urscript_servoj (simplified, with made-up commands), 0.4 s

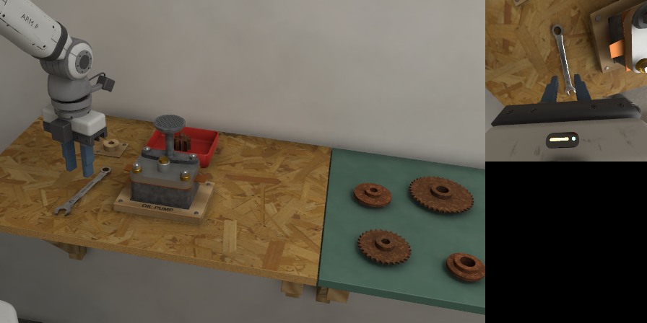R joints 8 7 128 -1 45 0, 431 -52 65, 0 -1 -100, -13 -99 1, 30. Torso joints 358. Camera -359 -632 685, 81 26 -53, 34 -94 6
servoj([0.1352, 0.1159, 2.2333, -0.0103, 0.7883, -0.0009])
rq_move(185)
set_torso([0.358])

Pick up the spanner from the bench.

servoj([0.1360, 0.1388, 2.2513, 0.0029, 0.7527, -0.1123])
